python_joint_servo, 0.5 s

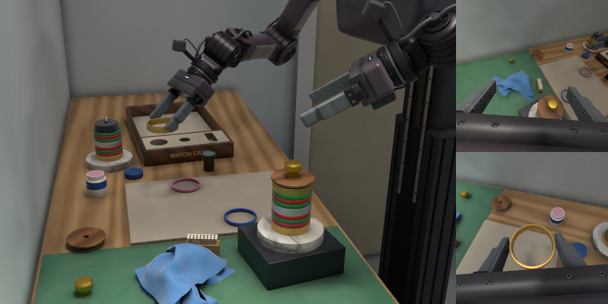R joints 12 30 -35 111 -10 -62 -132, 566 -107 178, 73 11 -67, 14 -99 0, 69. L joints -20 47 43 122 -74 2 -123, 458 332 323, 67 -51 -54, -61 -79 -1, 110. Torso joints 821. Base. Camera 922 1054 587, -37 -85 -37, -91 40 0
right.servo_j([0.213, 0.517, -0.605, 1.945, -0.168, -1.081, -2.311])
right.gripper.move(0.069)
left.servo_j([-0.342, 0.818, 0.758, 2.135, -1.291, 0.038, -2.140])
left.gripper.move(0.110)
torso.move(0.821)
base.move(0.000, 0.000, 0.000)

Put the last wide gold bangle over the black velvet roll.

right.servo_j([0.150, 0.539, -0.288, 1.853, -0.396, -0.980, -2.249])
right.gripper.move(0.063)
left.servo_j([-0.342, 0.819, 0.759, 2.134, -1.292, 0.039, -2.139])
